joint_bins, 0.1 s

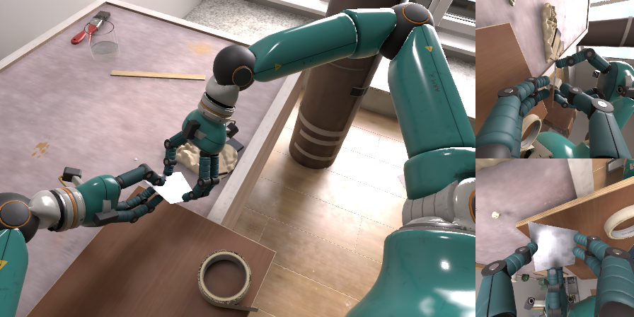R joints -39 119 75 115 -61 52 63, 486 -215 856, 22 48 -85, -92 40 0, 55, tips 0 -35 145, 12 37 146, -12 36 147. L joints 111 34 -61 74 -53 62 -60, 511 -170 871, -32 -79 -53, -22 -48 85, 15, tips 0 17 145, 12 -15 146, -12 -15 146. Torso joints 296. Camera 270 91 1378, 21 -60 -77, -91 -40 7

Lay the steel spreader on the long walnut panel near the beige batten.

128 128 128 128 128 128 128 82 128 128 128 128 128 128 128 128 128 128 127 128 128 128 127 128 15 128 128 128 128 129 128 128 129 128 128
